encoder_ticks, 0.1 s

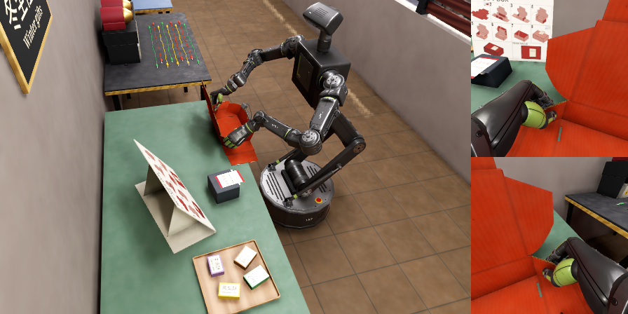R joints 45 46 -64 111 15 -67 115, 546 -161 53, 36 46 -81, 80 -60 1, 0, tips 15 38 124, 21 52 126, 4 52 123, -13 48 123, -28 49 109. L joints 60 47 -83 113 15 -65 130, 539 133 59, 37 -50 -78, -81 -59 0, 0, tips 15 -38 124, 21 -53 125, 3 -50 125, -13 -48 122, -28 -50 109. Torso joints 380. Base. Camera 867 1430 1198, -20 -70 -68, -97 25 3
2562,2572,1319,3311,2216,1290,3361,0,15,38,124,21,52,126,4,52,123,-13,48,123,-28,49,109,2728,2580,1102,3329,2221,1309,3527,0,15,-38,124,21,-53,125,3,-50,125,-13,-48,122,-28,-50,109,380,0,0,2048

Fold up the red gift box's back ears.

2563,2497,1314,3321,2167,1123,3428,0,16,47,121,20,44,123,4,53,124,-12,46,121,-28,49,109,2735,2509,1091,3335,2216,1147,3595,0,16,-50,120,20,-47,123,4,-48,124,-13,-46,121,-28,-49,109,379,0,0,2048
